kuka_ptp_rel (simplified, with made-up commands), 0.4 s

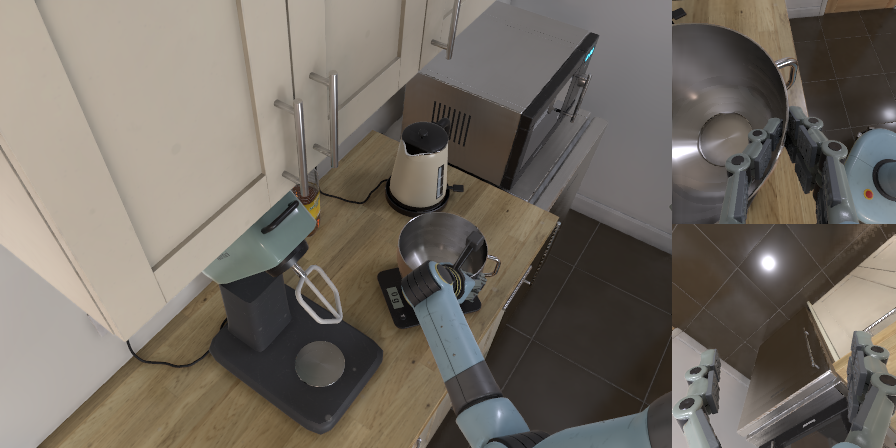R joints 29 0 86 0 -115 0, 516 -241 229, 0 0 -100, 0 100 0, 104. L joints 10 19 81 62 -70 111, 512 237 142, 39 -62 -68, -85 -52 -1, 3. Torso joints 663. Camera -71 633 1093, 63 -13 -76, -21 -98 -1

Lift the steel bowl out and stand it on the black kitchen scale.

L: PTP_REL {A1 0.21, A2 -0.46, A3 -1.30, A4 -0.69, A5 0.34, A6 -0.84}
L: GRIP(0.0)
